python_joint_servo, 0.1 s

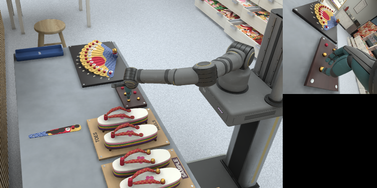R joints -34 85 -72 79 42 62 82, 511 -170 39, -1 -2 -100, -33 -95 2, 18, tips 12 24 105, 20 55 105, 6 55 105. Torso joints 589. Base. Camera 884 1031 984, -28 -75 -60, -95 31 5
arm.servo_j([-0.590, 1.485, -1.251, 1.384, 0.729, 1.075, 1.423])
arm.gripper.move(0.018)
arm.move_thumb(0.012, 0.024, 0.105)
arm.move_index(0.020, 0.055, 0.105)
arm.move_middle(0.006, 0.055, 0.105)
torso.move(0.589)
base.move(0.000, 0.000, 0.000)

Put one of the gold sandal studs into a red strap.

arm.servo_j([-0.589, 1.519, -1.235, 1.365, 0.744, 1.071, 1.453])
arm.gripper.move(0.019)
arm.move_index(0.020, 0.055, 0.106)
